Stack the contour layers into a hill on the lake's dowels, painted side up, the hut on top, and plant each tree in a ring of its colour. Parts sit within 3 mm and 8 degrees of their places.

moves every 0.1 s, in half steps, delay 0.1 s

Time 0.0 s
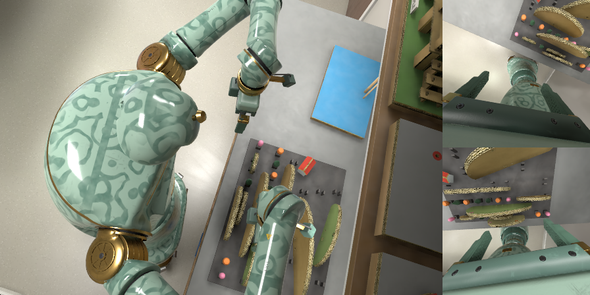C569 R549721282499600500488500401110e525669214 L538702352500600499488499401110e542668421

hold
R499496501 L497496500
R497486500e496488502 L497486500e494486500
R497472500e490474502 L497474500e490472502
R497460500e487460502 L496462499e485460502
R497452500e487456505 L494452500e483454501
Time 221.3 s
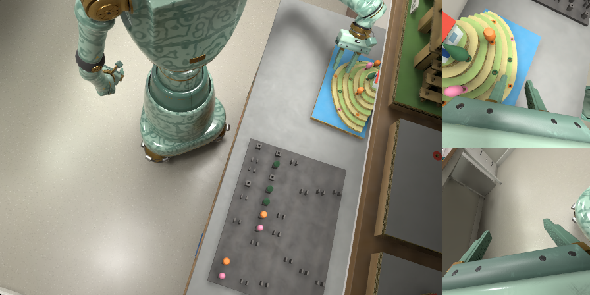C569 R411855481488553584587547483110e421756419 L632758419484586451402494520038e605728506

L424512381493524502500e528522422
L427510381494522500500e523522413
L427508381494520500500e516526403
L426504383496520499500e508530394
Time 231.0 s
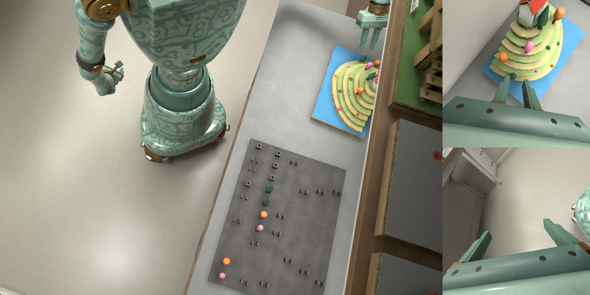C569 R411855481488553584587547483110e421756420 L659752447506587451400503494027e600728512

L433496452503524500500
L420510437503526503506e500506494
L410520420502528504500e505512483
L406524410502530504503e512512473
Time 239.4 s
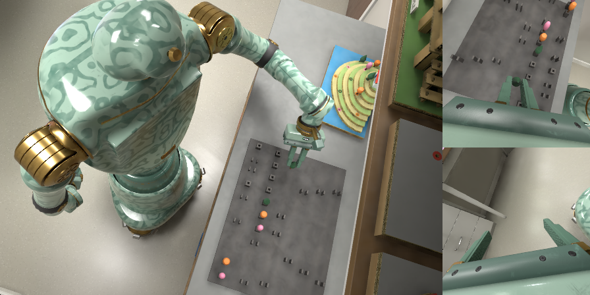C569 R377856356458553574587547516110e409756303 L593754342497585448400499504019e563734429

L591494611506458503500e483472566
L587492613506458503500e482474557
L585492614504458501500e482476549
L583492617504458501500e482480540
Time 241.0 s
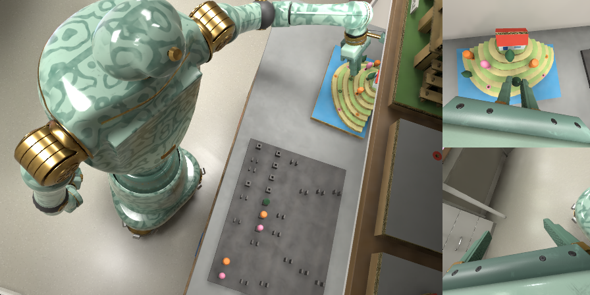C569 R377855356458553574587547516110e409756303 L645749419536589471439499421019e558722449

hold
hold
hold
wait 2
L503504500
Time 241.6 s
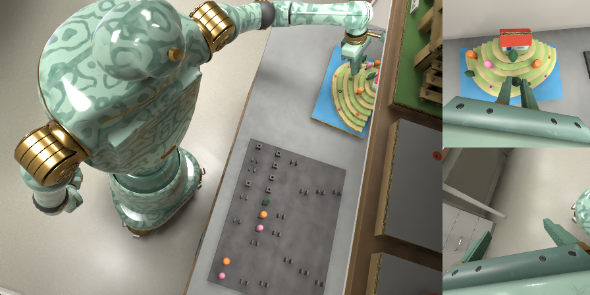C569 R377855356458553574587547516110e409756303 L645749420537588472439500421019e558722449

L508510500497500500500
L508518500
L504524501
L500522500
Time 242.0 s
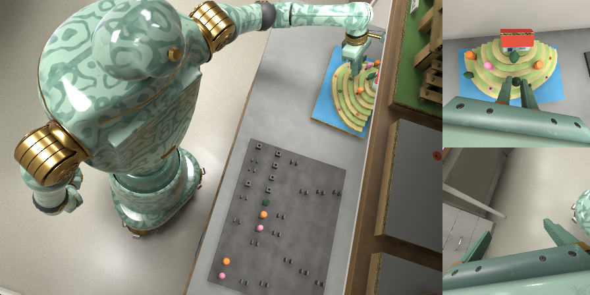C569 R377855356458553574587547516110e409756303 L647752420537588470439499421019e558723448

L500516500
L500514500
L500514500
L500512500
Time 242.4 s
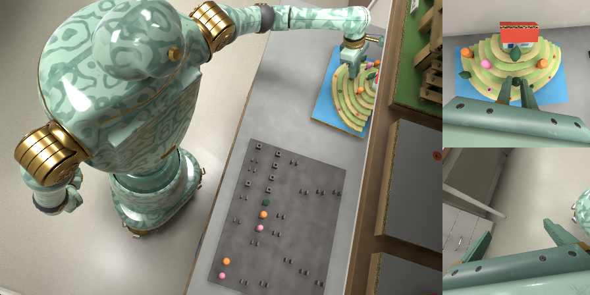C569 R377855356458553574587547516110e409756303 L647756420537588470439499421019e557725447

L500510500
hold
hold
hold
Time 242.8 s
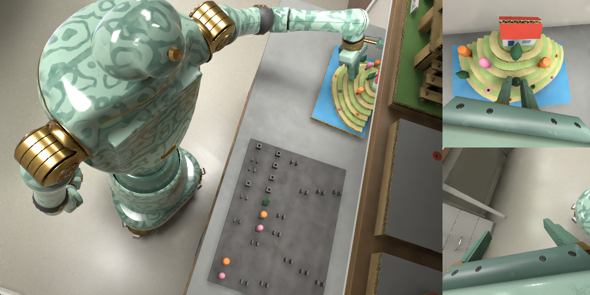C569 R377855356458553574587547516110e409756303 L647757420537588470439499421019e557725446

L500500500500500500507
hold
hold
hold
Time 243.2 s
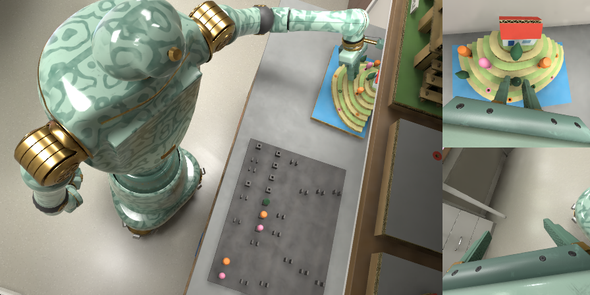C569 R377855356458553574587547516110e409756303 L647757420537588470439499421026e557725446

L496494502
L494486503
L492470506
L488452510
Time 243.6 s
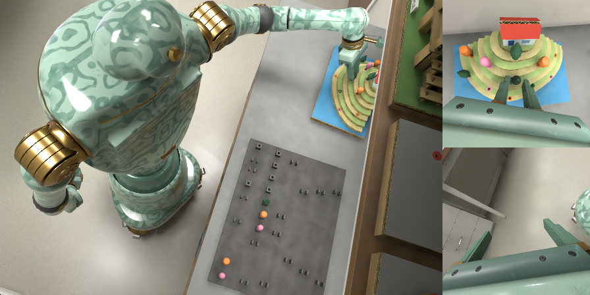C569 R377855356458553574587547516110e409756303 L646754420537588470439499421026e557724448

L483446506501502499500e498486514
L483452495501504499500
L479466475500508497500
L475478450499512499500
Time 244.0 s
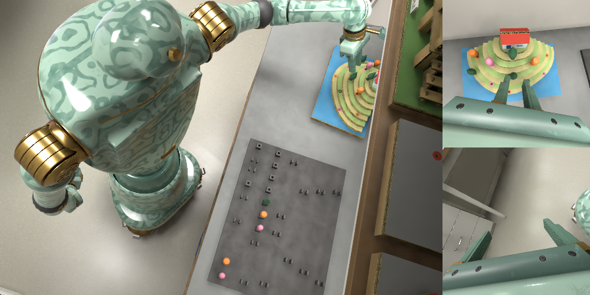C569 R377855356458553574587547516110e409756303 L642745419538588470437500423026e556722450

L469490425499516499500
L461502401497520500500
L453512383494522500504e504516484
L450520372493522502500e508522477
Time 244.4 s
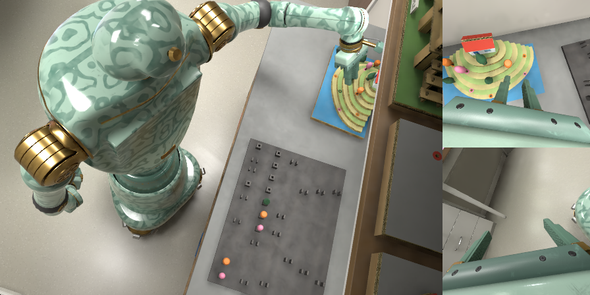C569 R377855356458553574587547516110e409756303 L635745400534587463427499431028e556723449

L447524369493522502508e512520473
L441524369494522503500e514518470
L437522371494522503504e517520464
L435520372493522502500e517524458
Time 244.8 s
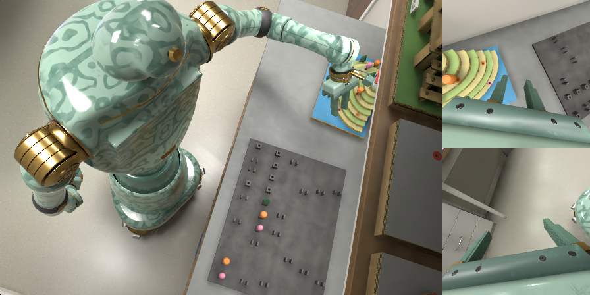C569 R377855356458553574587547516110e409756303 L623750373526586456418496443040e559727443

L431516374493522502500e518526451
L428514374493522502500e518528443
L426512377496520502500e519530433
L423512377496518502500e515532424
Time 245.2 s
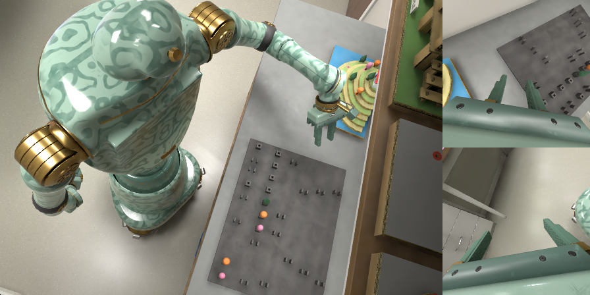C569 R377855356458553574587547516110e409756303 L608753347518585450410493456040e563733432

L420508377497518503500e514532415
L420506380499518501500e509532408
L417504383500518500500e505528401
L416502384500516500500e499524398
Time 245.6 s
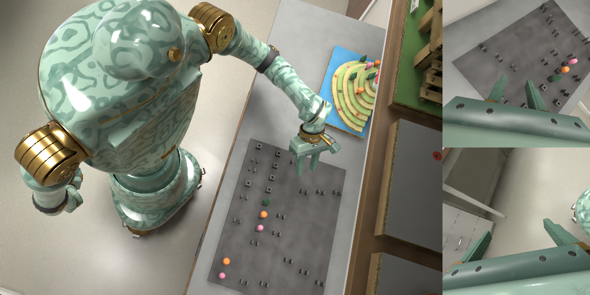C569 R377855356458553574587547516110e409756303 L589755319510584447405493470040e565739413

L415500386500514500500e493520396
L412500389501514499500e487516393
L408500393501512499500e480512395
L405502396504512498500e473506394
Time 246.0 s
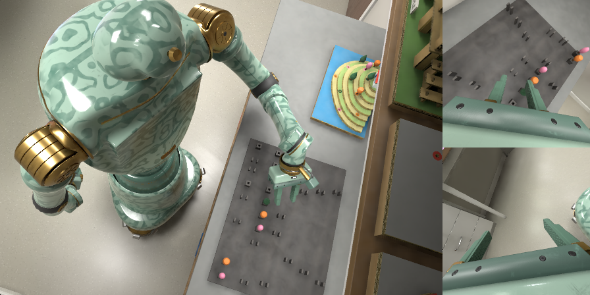C569 R377855356458553574587547516110e409756303 L573755299507585448403494478040e562743390

L403504399504510498500e465502397
L401506403506508497500e456498400
L402508409506508497500
L405510417506506497500
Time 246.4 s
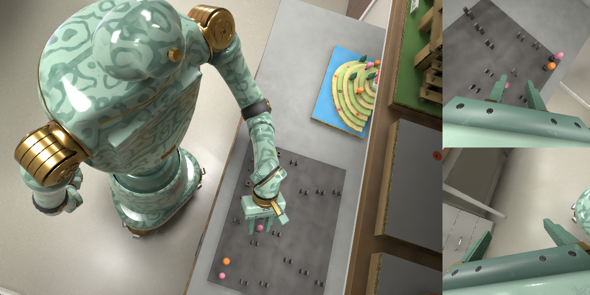C569 R377855356458553574587547516110e409756303 L552756278505587451401497484040e554742369

L412510430503504497500
L428508445503504497500
L446506461
L467506477501502499500
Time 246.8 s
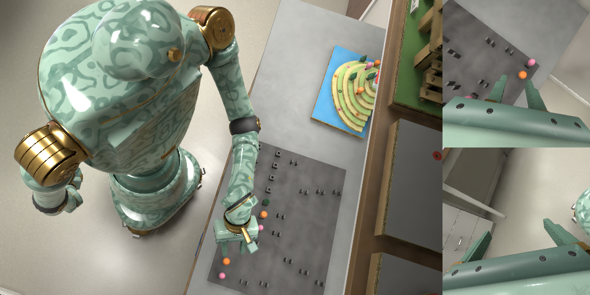C569 R377856356458553574587547516110e409756303 L536758266506588453401500487040e545739356

L482502487
hold
hold
L500500503
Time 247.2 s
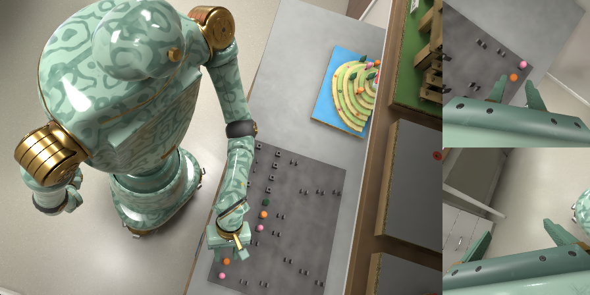C569 R377856356458553574587547516110e409756303 L534758264506588453401501488040e544739354

hold
hold
L500500500
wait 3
L503508500
L506518497500500500495
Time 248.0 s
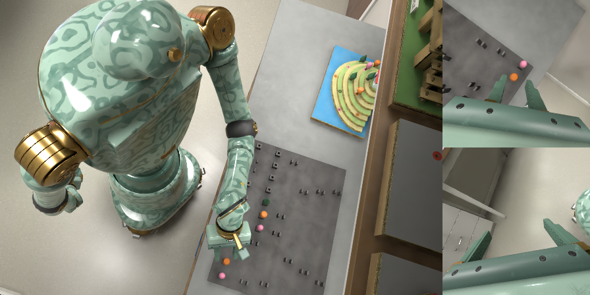C569 R377855356458553574587547516110e409756303 L534758264506588453401500488040e544739355

L507534493
L507542487501500501494
L505536488
L502524491
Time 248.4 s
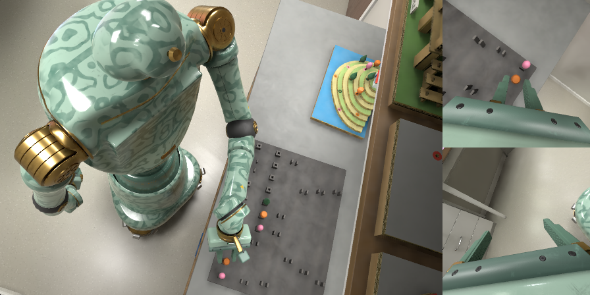C569 R377856356458553574587547516110e409756303 L535767262506589454401500488030e544739355

L501512496
hold
hold
L499498501500500500488
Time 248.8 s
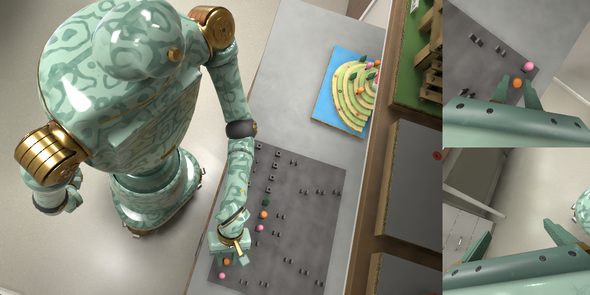C569 R377855356458553574587547516110e409756303 L535768261506589454401500488030e544739355

hold
hold
hold
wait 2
L500490500
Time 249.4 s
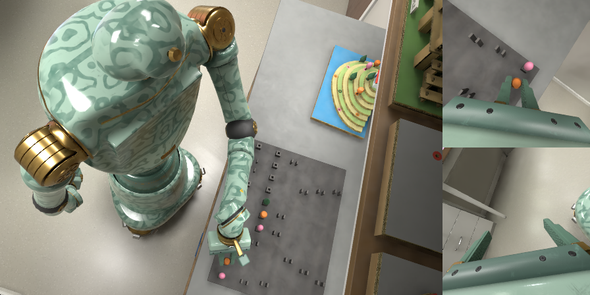C569 R377855356458553574587547516110e409756303 L535768261506589454401500488020e544740355

L500478500
L499462501497500500500
L500454503497500503500
L513456509496498507500
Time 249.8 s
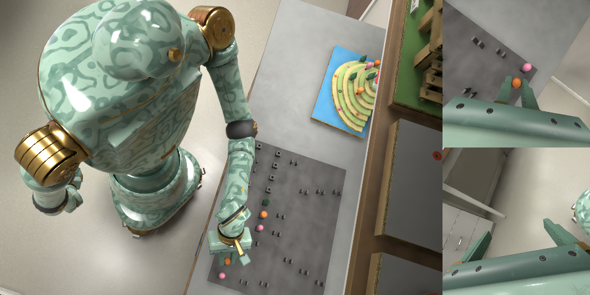C569 R377856356458553574587547516110e409756303 L535763262505588453401500488020e544739354

L529464519493496510500
L550468535492492514500
L566470550494488519500
L585472565495482520500
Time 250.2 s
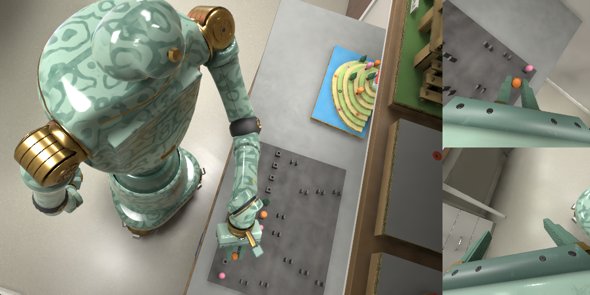C569 R377856356458553574587547516110e409756303 L545754268499586449402488482020e549740360

L595474577497478521500
L600478587501472520500
L603482592505468518500
L600488595509466517500e544494568
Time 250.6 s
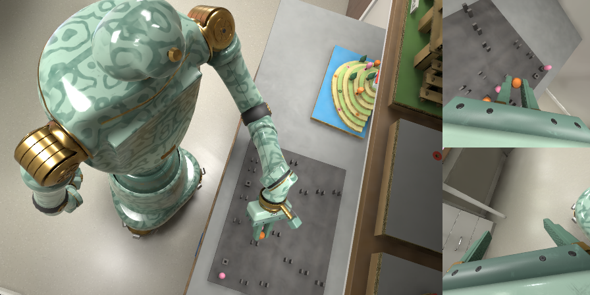C569 R377855356458553574587547516110e409756303 L563750283497585448409476467020e559740375

L597492598511464515500e541490568
L596496602513458512500e541484571
L598498604515454511500e541476573
L595500604516452509500e538474571
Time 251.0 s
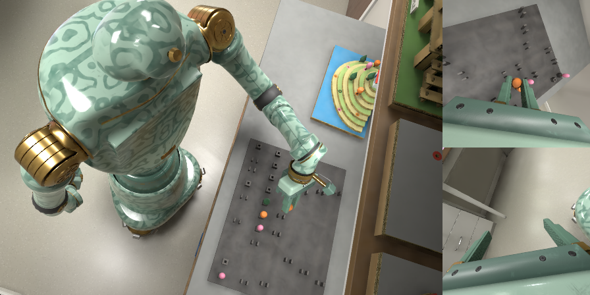C569 R377855356458553574587547516110e409756303 L583748303502589454425471441020e568737389

L592502601516450506500e531472567
L587504600516448504500e525474564
L583504596514448502500e521474557
L583506593513448501500e516478553
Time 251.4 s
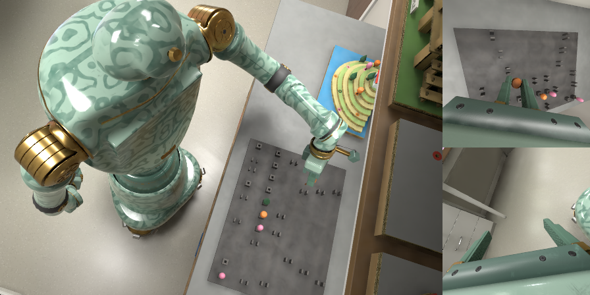C569 R377855356458553574587547516110e409756303 L602749324513593466452476415020e573732403

L580506590511448500500e512478546
L579506592511448497500e509480544
L576508592513448495500e506482538
L576508592512448492500e504484534
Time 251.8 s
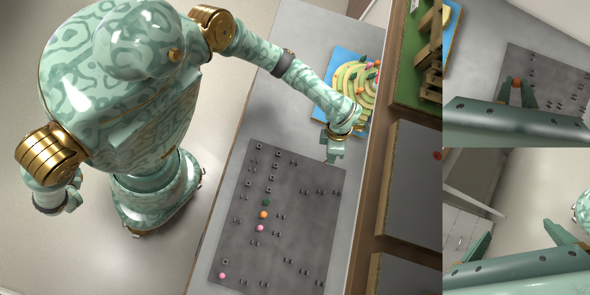C569 R377855356458553574587547516110e409756302 L619750344524595481487484402020e575728412

L572506591511450491500e504484528
L570506592512450490500e504484525
L567506592512450490500e504486520
L565504595514450488500e505486515
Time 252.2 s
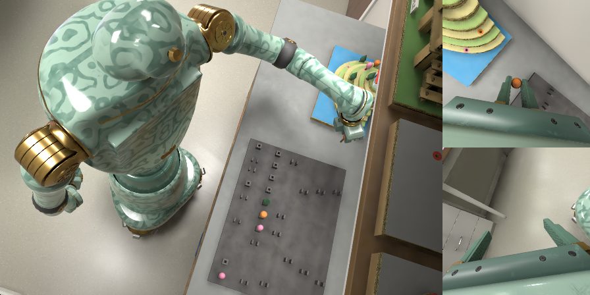C569 R377855356458553574587547516110e409756303 L634752363534594501523493403020e576725418

L560504594515452489500
L551502583512458490500
L541500568511464491500
L527498547510474493500
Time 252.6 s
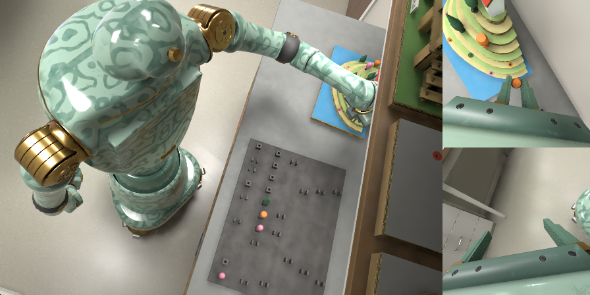C569 R377855356458553574587547516110e409756303 L646753381537591521553498415020e578722419

L517498529507486495500
L506498514503494497500
hold
hold
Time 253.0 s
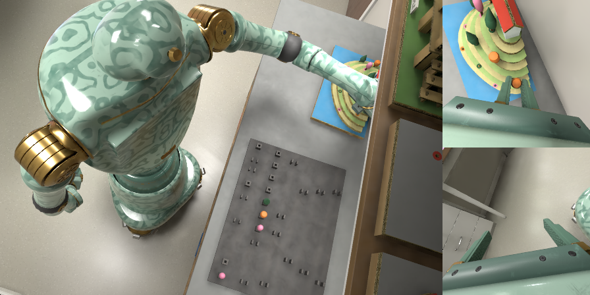C569 R377855356458553574587547516110e409756303 L649752387537588528561500421020e578721419

hold
hold
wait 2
L504506498502500504500
L510512498502500507500
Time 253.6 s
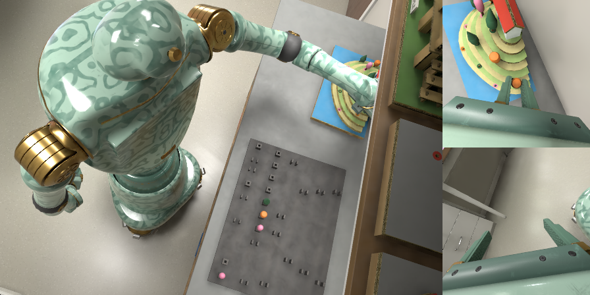C569 R377856356458553574587547516110e409756303 L650753387536589528561501421020e578721419

L508518500503500506500
L503520500
L500520500
L500518500
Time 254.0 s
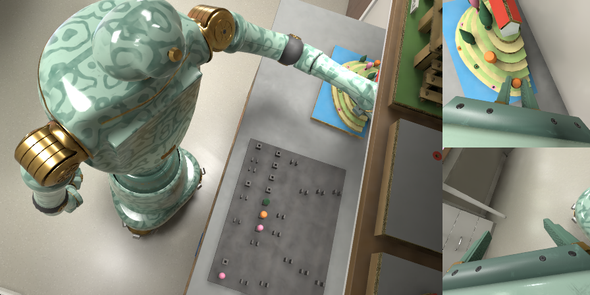C569 R377855356458553574587547516110e409756303 L651757387534589530561503421020e579722417

L500516500
L500514500
L500508500
hold
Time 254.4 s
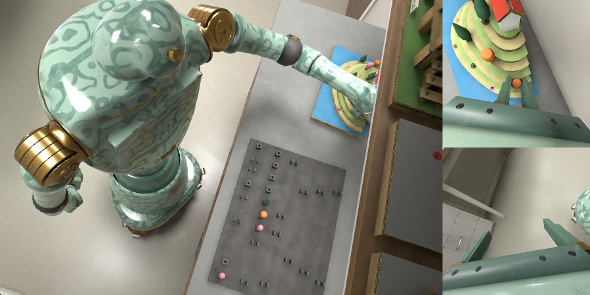C569 R377856356458553574587547516110e409756303 L651760387534589530561503421020e578723417

hold
L499502499499500501507
hold
L500500500500500500500
hold
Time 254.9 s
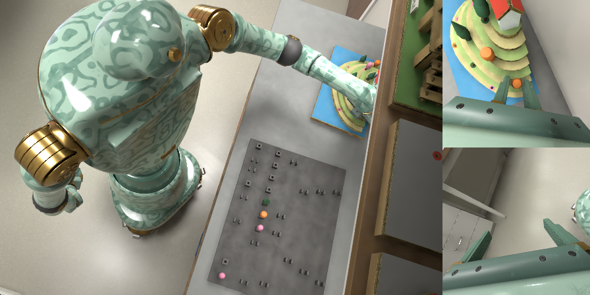C569 R377855356458553574587547516110e409756303 L651760387534589530561503421027e578723417

L497494500
L496486499
L493472496
L491456492
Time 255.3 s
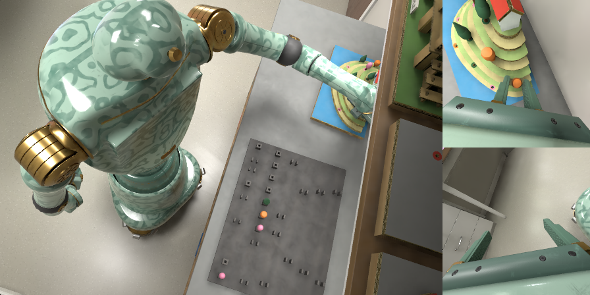C569 R377855356458553574587547516110e409756303 L650758386534589530561503421027e578722417

L487454485499508499500
L485466478496518496500
L482484464497528494500
L472494442497540494500
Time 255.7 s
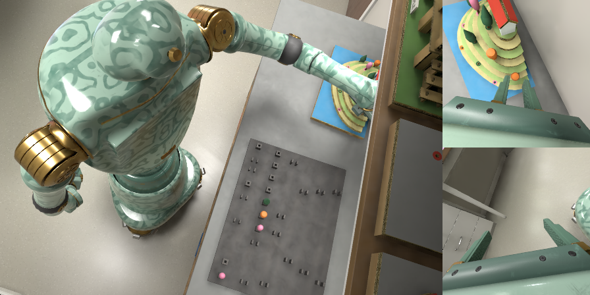C569 R377855356458553574587547516110e409756303 L648750383538589525554500416027e578722418

L457502422499548499503
L446506412500554500500
L435510402500558500504
L429510397500558500500
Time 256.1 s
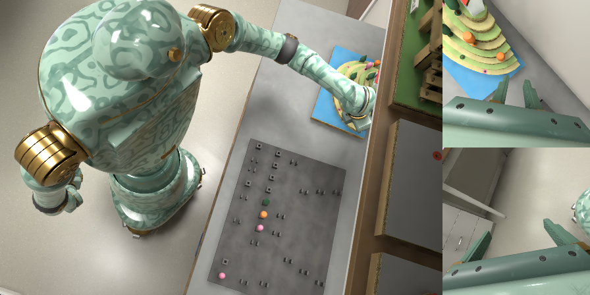C569 R377855356458553574587547516110e409756303 L638751366545589509521499402034e576725418

L424508397501558501500
L418508397500558503500
L414508399499558501500
L413508400499558501500
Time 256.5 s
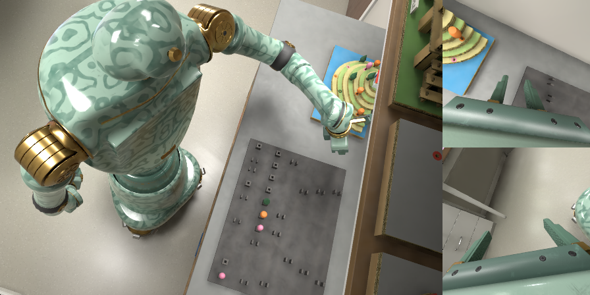C569 R377855356458553574587547516110e409756303 L622753345544589490479499402034e574729413

L408508402500560500500
L407508403500560500500
L403506405499558499500e485524451
L400504405499558499500e484524447
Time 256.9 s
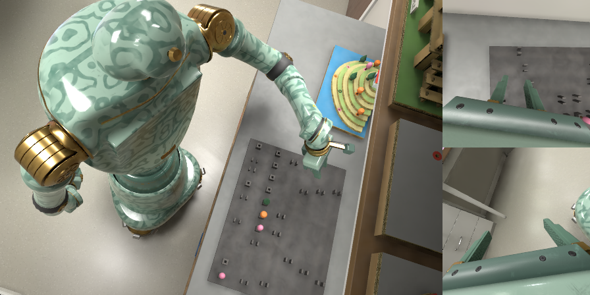C569 R377855356458553574587547516110e409756303 L603755324536589472440499420034e572734404

L397504408499558499500e484520444
L397506411497558500500e485516443
L396506415497556500500e482514440
L402506420499554499500e481510441
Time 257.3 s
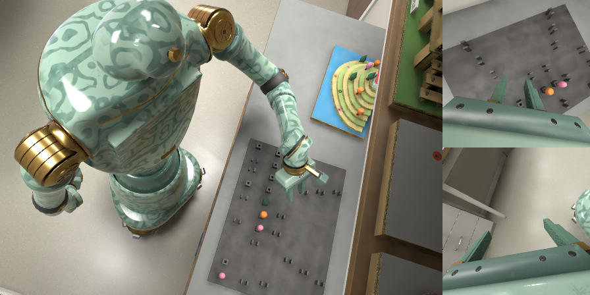C569 R377856356458553574587547516110e409756302 L581756305522589459413499451034e568738391

L409506430499548499500
L426506442499538499500
L447506460499526499500
L466504474499518499500
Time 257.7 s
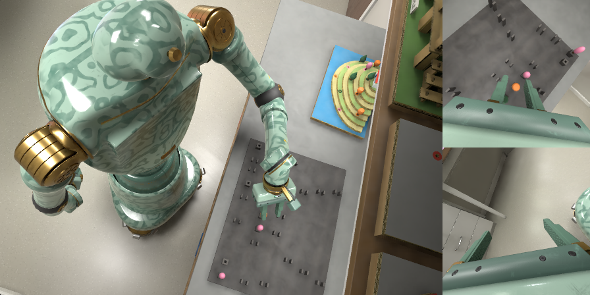C569 R377856356458553574587547516110e409756303 L564757291508588454402500481034e565738381

L482502487500510500500
hold
hold
L499500501
